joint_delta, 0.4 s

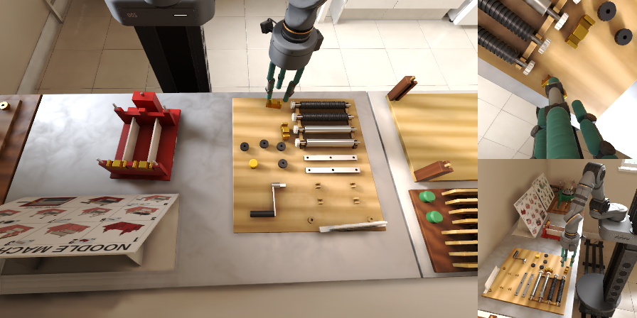R joints -34 -31 32 118 -9 34 -23, 333 382 88, 0 0 -100, 98 -20 0, 43. Torso joints 768. Base. Camera 764 238 632, -37 3 -93, 3 100 2

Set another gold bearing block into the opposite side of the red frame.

R503494575501523417514500 B500500500
